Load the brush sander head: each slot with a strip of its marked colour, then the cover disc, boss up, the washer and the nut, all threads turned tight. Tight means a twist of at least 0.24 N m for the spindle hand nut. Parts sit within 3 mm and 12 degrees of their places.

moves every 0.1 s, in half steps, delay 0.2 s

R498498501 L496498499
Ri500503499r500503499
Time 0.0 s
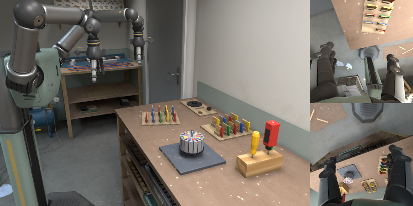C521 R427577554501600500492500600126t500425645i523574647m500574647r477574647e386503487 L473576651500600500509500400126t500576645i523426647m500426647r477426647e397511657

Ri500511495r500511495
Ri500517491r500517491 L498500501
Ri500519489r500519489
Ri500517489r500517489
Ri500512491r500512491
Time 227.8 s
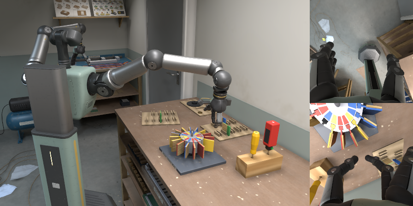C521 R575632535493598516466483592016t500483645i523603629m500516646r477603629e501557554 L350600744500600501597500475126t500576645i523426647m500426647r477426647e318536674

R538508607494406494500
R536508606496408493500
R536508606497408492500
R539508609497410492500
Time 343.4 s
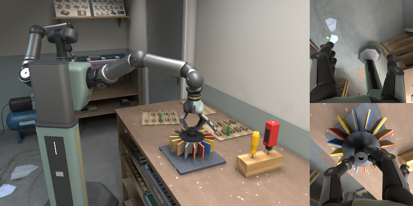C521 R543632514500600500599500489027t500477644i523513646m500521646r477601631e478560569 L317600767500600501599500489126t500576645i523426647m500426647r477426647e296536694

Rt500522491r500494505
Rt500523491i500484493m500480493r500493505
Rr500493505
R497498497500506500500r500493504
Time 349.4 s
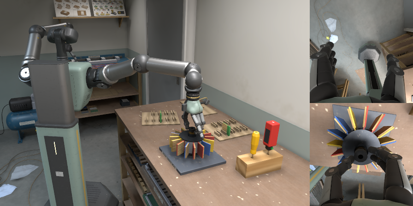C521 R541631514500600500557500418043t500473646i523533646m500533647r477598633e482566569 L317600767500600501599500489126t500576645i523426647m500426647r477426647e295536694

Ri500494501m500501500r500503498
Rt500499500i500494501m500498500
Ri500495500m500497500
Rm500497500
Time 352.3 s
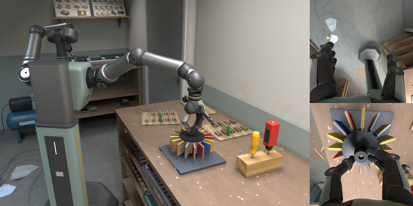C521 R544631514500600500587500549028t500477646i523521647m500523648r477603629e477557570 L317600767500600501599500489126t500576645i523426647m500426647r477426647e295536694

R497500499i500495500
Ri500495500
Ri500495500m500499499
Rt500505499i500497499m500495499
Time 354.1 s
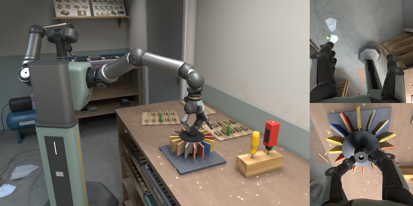C521 R544632514500600500594500533025t500479644i523512646m500521646r477585643e477558570 L317600767500600501599500489126t500576645i523426647m500426647r477426647e295536694

R497496497500526500500t500523490i500486494m500479493r500505497
R499496496500514500500i500487494
Ri500488494m500479492
hold
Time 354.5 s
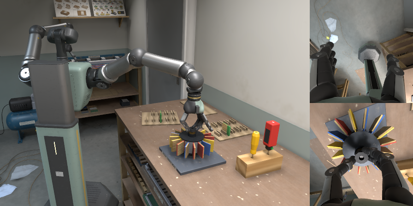C521 R543632514500600500599500517025t500479644i523510645m500521647r477587642e477558570 L317600767500600501599500489126t500576645i523426647m500426647r477426647e296536694

hold
Rt500512496i500494498m500489497
Rt500501500i500500501m500499500r500499500
Rt500499500i500501500m500501500
hold
Rt500500499i500502499m500501499
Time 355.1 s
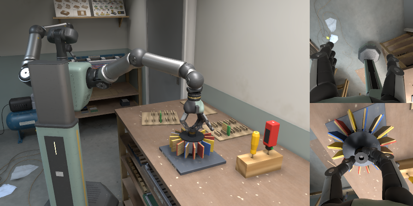C521 R543631514500600500599500517029t500477645i523510646m500523647r477584643e477558570 L317601767500600501599500489126t500576645i523426647m500426647r477426647e296536694

Rm500501500
R498498494t500496499i500507500m500505500r500506496
Rt500491500i500517501m500508500r500509495
Rt500486500i500526501m500510500r500515490
Rt500487501i500528500m500511500r500511492
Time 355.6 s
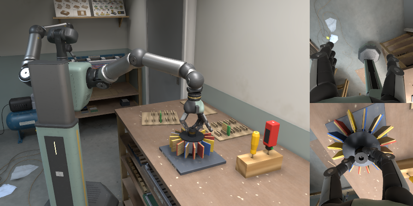C521 R543632514500600500599500516034t500474644i523513645m500526647r477583644e478558570 L317600767500600501599500489126t500576645i523426647m500426647r477426647e296536694

Rt500492501i500514500m500507500r500512491
Rt500497500i500503500m500503500r500509493
R497496499
R497494499t500501500m500499500
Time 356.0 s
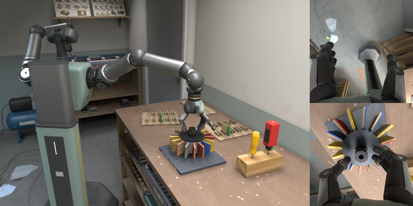C521 R543631514500600500599500516056t500462645i523539646m500536647r477597634e478558570 L317600767500600501599500489126t500576645i523426647m500426647r477426647e296536694

R497490499r500502498
R497480499i500499500
R497462499
R496442499r500503497
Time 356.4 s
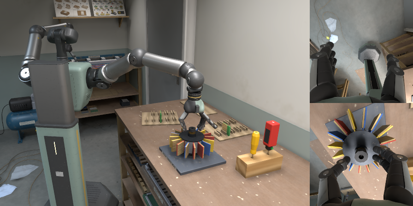C521 R543629514500600500599500516055t500463645i523536646m500536647r477601631e478558570 L317600767500600501599500489126t500576645i523426647m500426647r477426647e296536694

R487428506
R474420517
R458422531
R445430544
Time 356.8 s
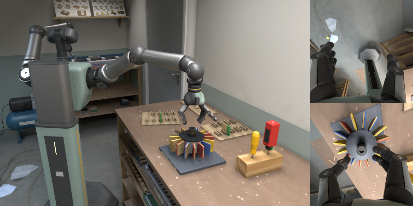C521 R541615516500600499599500516055t500463645i523536646m500536647r477601631e476551574 L317600767500600501599500489126t500576645i523426647m500426647r477426647e296536694

R447444543e455440523
R458456533502500499500e482476510
R468466525e501498504
R475476521e507504502
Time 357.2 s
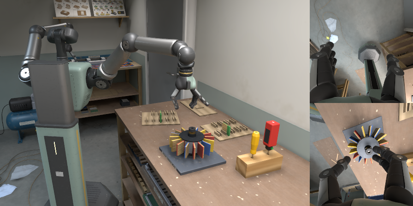C521 R531602524501600499599499516055t500463645i523536646m500536647r477601631e466538578 L316601767500600501599500489126t500576645i523426647m500426647r477426647e295536694

R478482516e508504504
R484488510e508504504
Re507504502
hold
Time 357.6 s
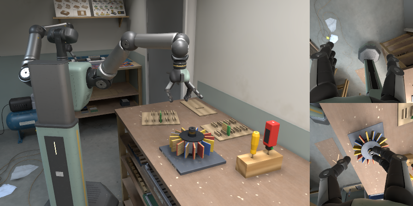C521 R527598528500600500599500516055t500463645i523536646m500536647r477601631e467538578 L317600767500600501599500489126t500576645i523426647m500426647r477426647e295536694

hold
hold
hold
hold
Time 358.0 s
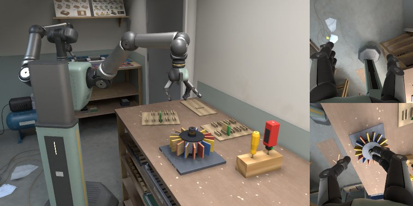C521 R526598528500600500599500516055t500463645i523536646m500536647r477601631e467539579 L317600767500600501599500489126t500576645i523426647m500426647r477426647e295536694

hold
hold
hold
hold
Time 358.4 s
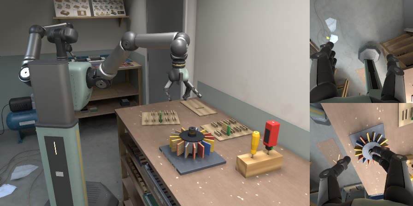C521 R526598528500600500599500516055t500463645i523536646m500536647r477601631e467539579 L317600767500600501599500489126t500576645i523426647m500426647r477426647e295536694

hold
hold
hold
hold
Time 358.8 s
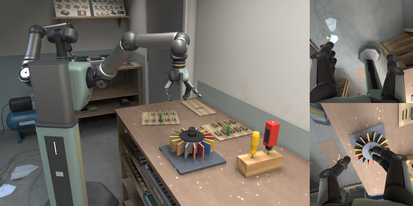C521 R526598528500600500599500516055t500463645i523536646m500536647r477601631e467539579 L317600767500600501599500489126t500576645i523426647m500426647r477426647e295536694

done
